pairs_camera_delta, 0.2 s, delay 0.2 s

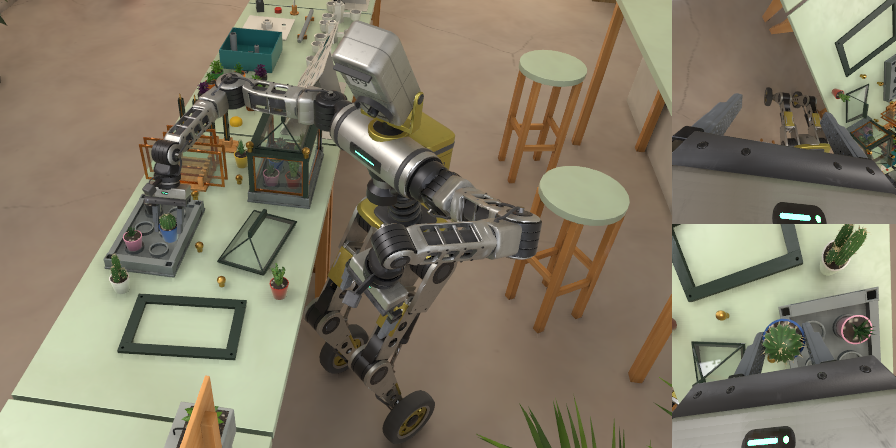R -451 10 1754, -7 93 36, -99 -9 6, 50. L 55 160 1240, -19 59 79, -58 -71 39, 110. Base. Camera 1315, 4 -75 -66

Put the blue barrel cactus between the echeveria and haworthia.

R: position x=-79 y=-54 z=+52 rotation rx=-0.5 ry=+16.1 rz=+14.1 grip=-10 | L: position x=+0 y=+0 z=+0
